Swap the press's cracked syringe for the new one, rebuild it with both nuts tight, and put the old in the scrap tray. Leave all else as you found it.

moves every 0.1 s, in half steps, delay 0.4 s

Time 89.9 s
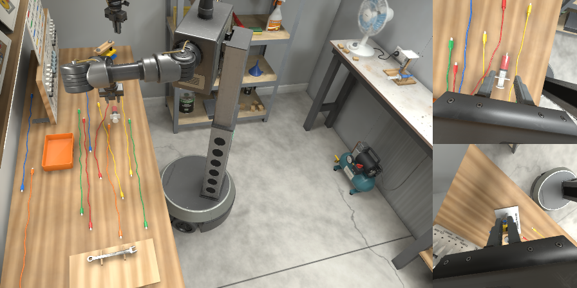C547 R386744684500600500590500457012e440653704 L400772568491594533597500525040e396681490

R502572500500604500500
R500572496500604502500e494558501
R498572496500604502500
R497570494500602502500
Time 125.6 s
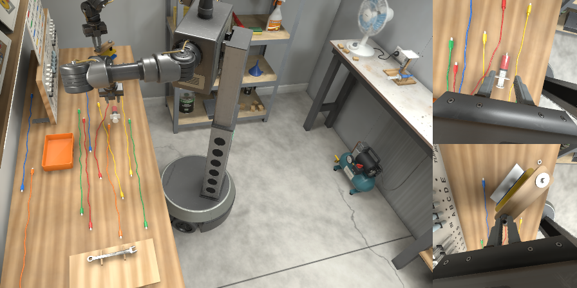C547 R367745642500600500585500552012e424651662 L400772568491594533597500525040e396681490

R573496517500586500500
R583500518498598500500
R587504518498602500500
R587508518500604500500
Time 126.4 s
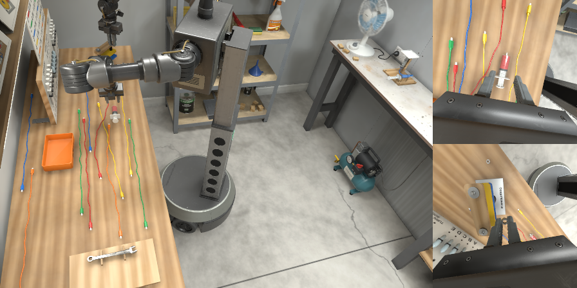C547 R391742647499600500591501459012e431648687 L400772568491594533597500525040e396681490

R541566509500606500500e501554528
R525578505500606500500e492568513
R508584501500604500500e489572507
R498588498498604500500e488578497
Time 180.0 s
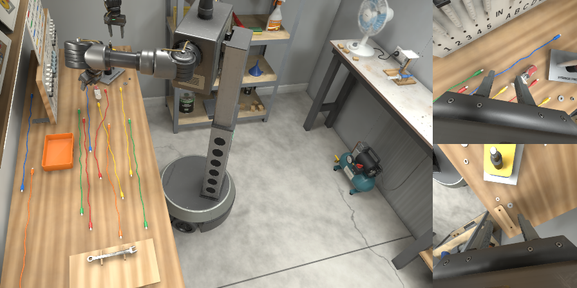C547 R382760695500600500400500497054e437665705 L362770588459588522546500589043e390677519

R509574541502478502500e504556503
R505550528500486500500e502546500
R502526516500492500500
hold
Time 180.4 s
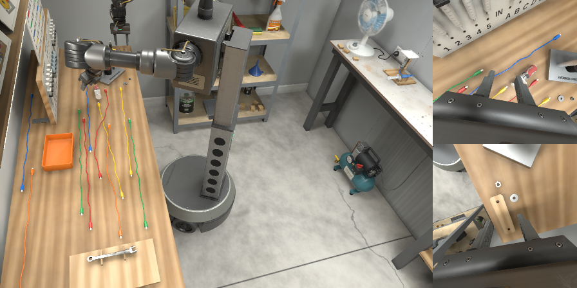C547 R384780707500600500403500477054e439681709 L362769588459588522546500589043e390676519

hold
hold
hold
R500512500
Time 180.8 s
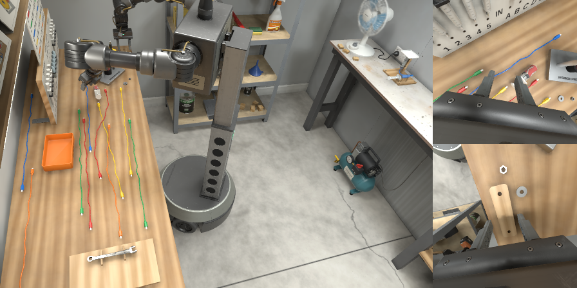C547 R385788711500600500405500470054e439687708 L362770588459588522546500589043e390677519

R500524500
R502536498
R500540498500502502500
R500538500
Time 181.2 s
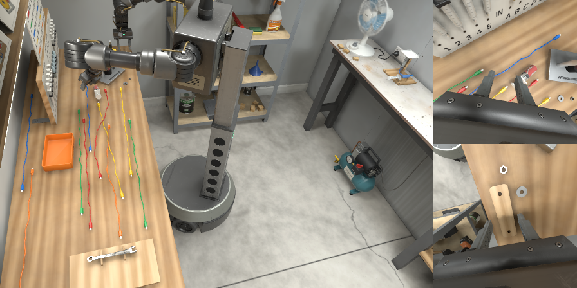C547 R385788711500600500405500470054e439687708 L362770588459588522546500589043e390677519

R500526502
R500514500
R500506498
hold
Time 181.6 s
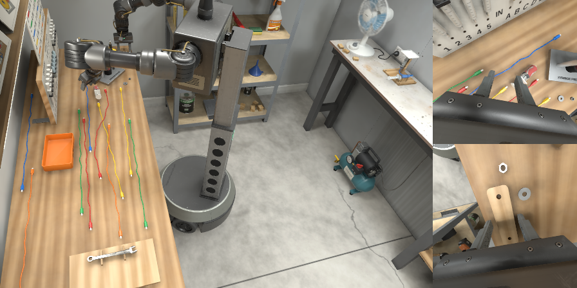C547 R385796711500600500404500471054e438693706 L362770588459588522546500589043e390677519

hold
R502500500500500500476
hold
hold
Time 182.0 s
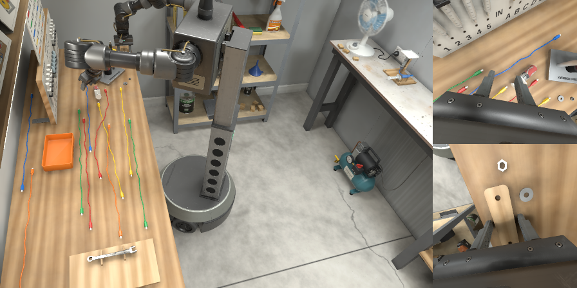C547 R385798711500600500404500471054e438695706 L362770588459588522546500589043e390677519

R500500500
hold
hold
R500488500
R500472500
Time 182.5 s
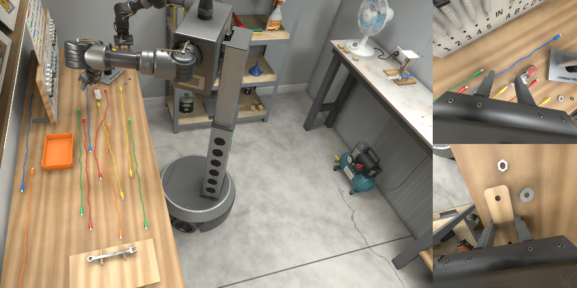C547 R385798711500600500404500471039e438695706 L362770588459588522546500589043e390677519

R500448500500504500500
R500426500500510500500
R500404500500516500500
R502394498500520498500
R500388496500522498500
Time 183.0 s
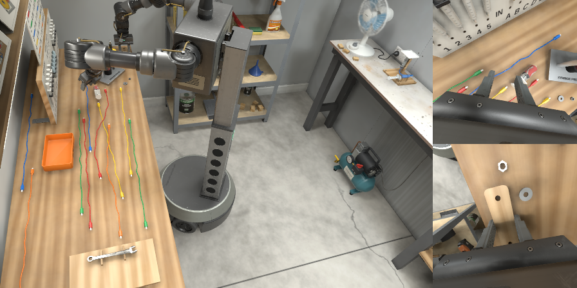C547 R385795711500600500404500471039e439691708 L362770588459588522546500589043e390677519

R499388492500522498500e509426507
R496390482500522500500
R494394468500522500500
R490404449500524498500e493436479
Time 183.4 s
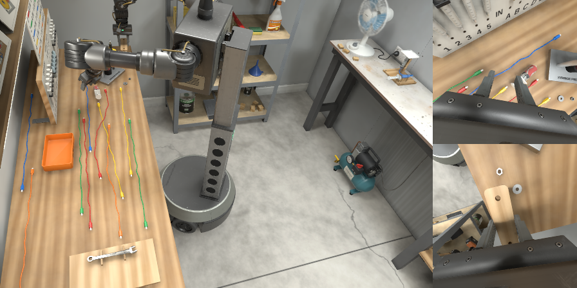C547 R385775711500600500401500483039e442678712 L362770588459588522546500589043e390677519

R483418429500524498500e483432462
R477440410500522500500e474444451
R476462400500522500500e471462447
R475478394498522500500e465476442
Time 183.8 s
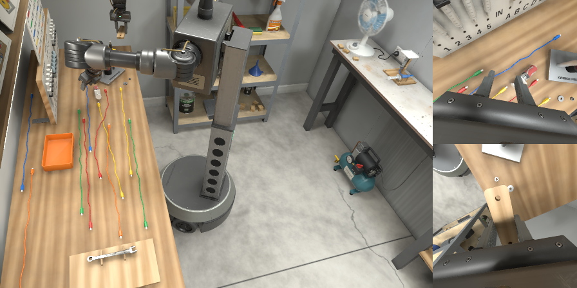C547 R384753707499600500400499499039e442664711 L362770588459588522546500589043e390677519

R475488394498522500500e465486440
R475496392500522500500
R475498392500522500500e463498430
R478498398498520500500e467494429
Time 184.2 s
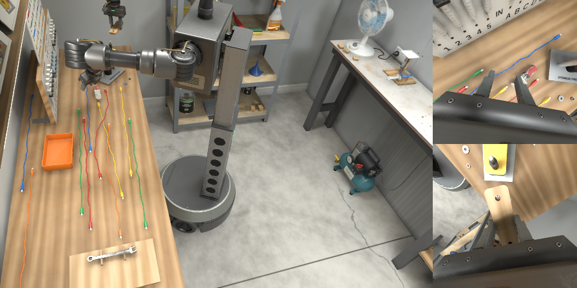C547 R380742688500600501401499516039e437655701 L362770588459588522546500589043e390677519

R479498410498516500500e472496435
R486500437500512500500
R491500461500508500500
R496500484
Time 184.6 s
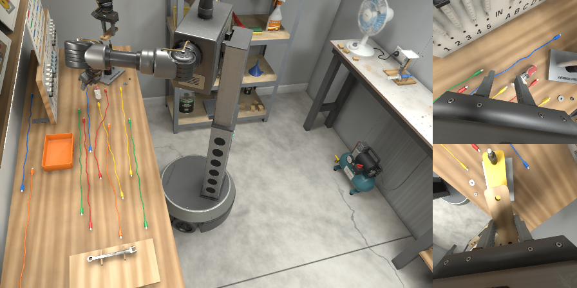C547 R375741666500600500405500531039e429654686 L362770588459588522546500589043e390677519

hold
hold
hold
R500510498
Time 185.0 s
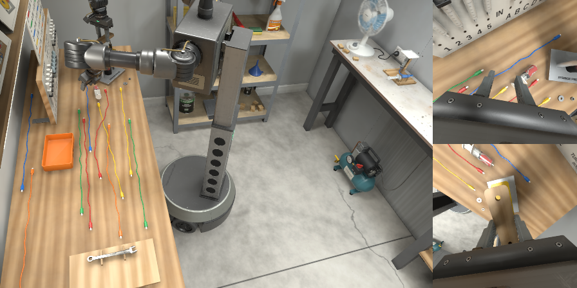C547 R372741654500600500408500538039e426654679 L362770588459588522546500589043e390676519

R500520498
R500524500500502500500
R500522502
R500524500
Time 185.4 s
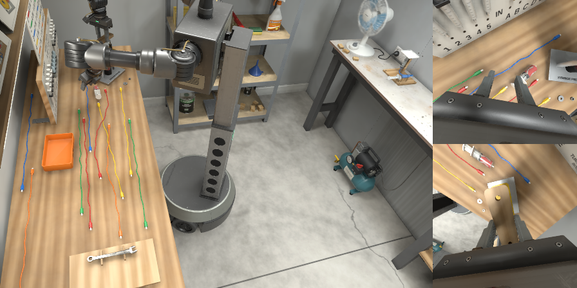C547 R372741654500600500408500538039e426655679 L362770588459588522546500589043e390676519

R500522500
R502514502
hold
R500500498
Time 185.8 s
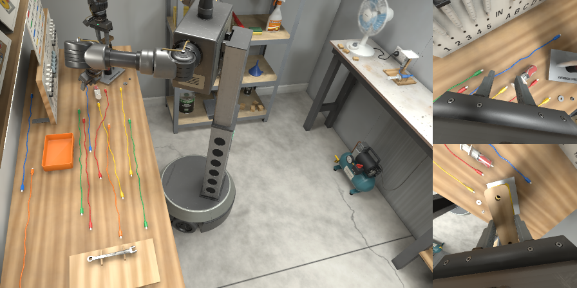C547 R372745654500600500408500539039e426657679 L362770588459588522546500589043e390676519

R498502496
R500504496
R500506500
R500512500
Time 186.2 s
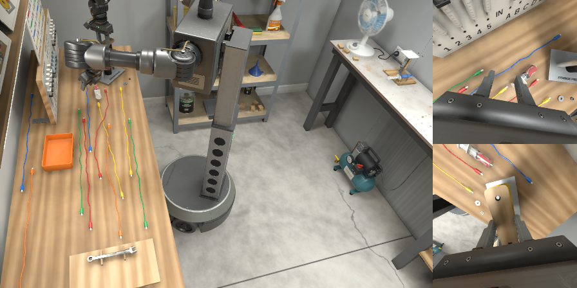C547 R372748654500600500408500539039e425659679 L362770588459588522546500589043e390676519

R500518502
R502516500
R502512500
hold
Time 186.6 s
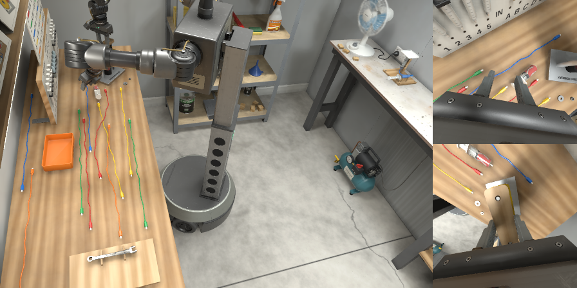C547 R372749654500600500408500539039e425661679 L362770588459588522546500589043e390676519

hold
R500500500
hold
R500500500500500500515
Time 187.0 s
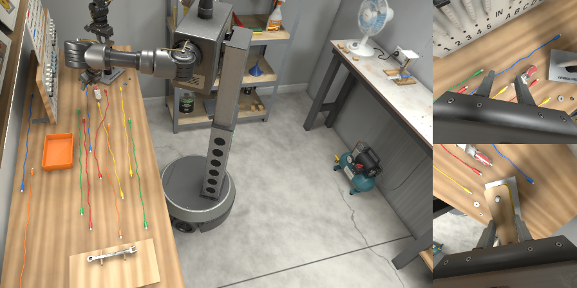C547 R372752654500600500408500539039e425662679 L362770588459588522546500589043e390676519

hold
hold
hold
R500498500
R500488500
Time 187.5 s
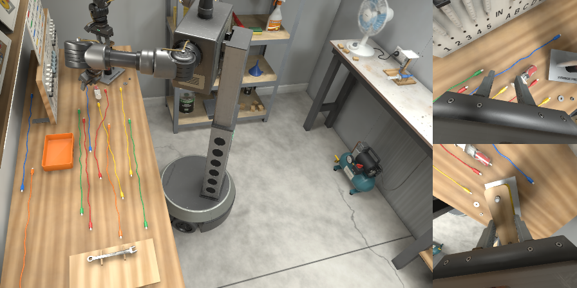C547 R372752654500600500408500539039e425662679 L362770588459588522546500589043e390676519

R500472500500500500482
R502456502
R503450508
R503462528500502500500
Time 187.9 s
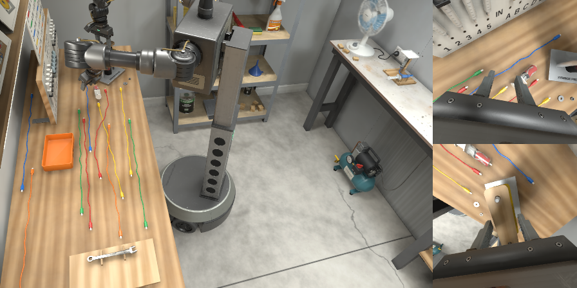C547 R372752654500600500408500539054e425662679 L362770588459588522546500589043e390676519

R506484554500506500500
R508498584500508500500
R510502603500510500500e529494559
R514508613500510500500
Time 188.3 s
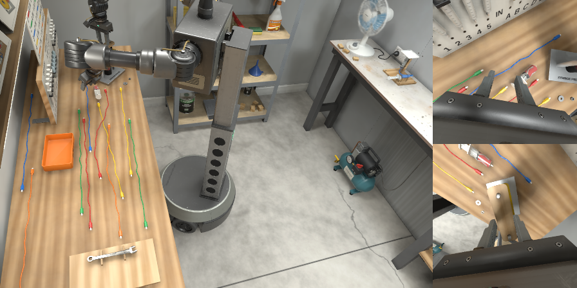C547 R372744655500600500408500539036e426657681 L362770588459588522546500589043e390676519

R515516611500510500500
R512536601500512500500
R509558590500512500500
R508584568500512500500
